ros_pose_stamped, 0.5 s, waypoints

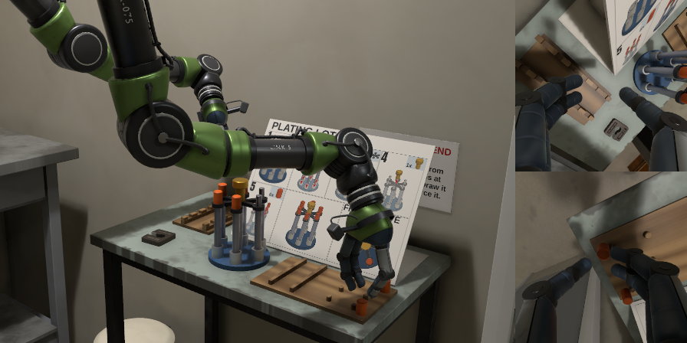R 413 -499 907, 0 0 -100, 31 95 0, 22, tips 0 -20 145, 12 19 147, -12 19 147. L 610 -18 1009, 3 -34 -94, -75 -63 20, 44, tips 0 31 145, 12 -30 147, -12 -30 147. Camera -467 -916 1389, 77 58 -28, 61 -80 3
right_pose: {position: {x: 0.4129, y: -0.4989, z: 0.9073}, orientation: {x: -0.156, y: -0.988, z: 0.000, w: 0.002}}
right_gripper: {position: 0.0216}
right_thumb: {thumb_x: 0.0000, thumb_y: -0.0198, thumb_z: 0.1453}
right_index: {index_x: 0.0115, index_y: 0.0188, index_z: 0.1468}
right_middle: {middle_x: -0.0115, middle_y: 0.0190, middle_z: 0.1468}
left_pose: {position: {x: 0.6098, y: -0.0178, z: 1.0088}, orientation: {x: 0.898, y: -0.405, z: 0.087, w: 0.151}}
left_gripper: {position: 0.0438}
left_thumb: {thumb_x: 0.0000, thumb_y: 0.0308, thumb_z: 0.1453}
left_index: {index_x: 0.0115, index_y: -0.0300, index_z: 0.1467}
left_middle: {middle_x: -0.0115, middle_y: -0.0303, middle_z: 0.1468}

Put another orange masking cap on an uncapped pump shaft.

right_pose: {position: {x: 0.4149, y: -0.4975, z: 0.8763}, orientation: {x: -0.155, y: -0.988, z: -0.003, w: -0.001}}
right_gripper: {position: 0.0156}
right_thumb: {thumb_x: 0.0000, thumb_y: -0.0158, thumb_z: 0.1453}
right_index: {index_x: 0.0115, index_y: 0.0138, index_z: 0.1468}
right_middle: {middle_x: -0.0115, middle_y: 0.0140, middle_z: 0.1468}
left_pose: {position: {x: 0.6099, y: -0.0180, z: 1.0086}, orientation: {x: 0.897, y: -0.406, z: 0.086, w: 0.151}}
left_thumb: {thumb_x: 0.0000, thumb_y: 0.0304, thumb_z: 0.1452}
left_index: {index_x: 0.0115, index_y: -0.0297, index_z: 0.1466}
left_middle: {middle_x: -0.0115, middle_y: -0.0303, middle_z: 0.1470}
